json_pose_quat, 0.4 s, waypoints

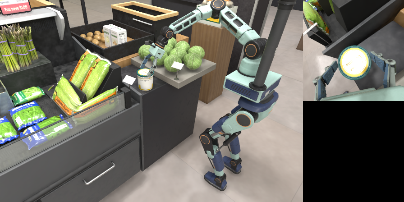R 544 400 926, 19 50 -85, 93 -36 -1, 117. Camera -410 1216 1584, 60 -55 -58, -67 -74 0
{"arm": {"position": [0.544, 0.400, 0.926], "rotation": [0.160, -0.792, -0.543, -0.227], "gripper": 0.117}}

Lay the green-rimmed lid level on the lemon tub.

{"arm": {"position": [0.544, 0.400, 0.919], "rotation": [0.154, -0.796, -0.540, -0.227], "gripper": 0.135}}
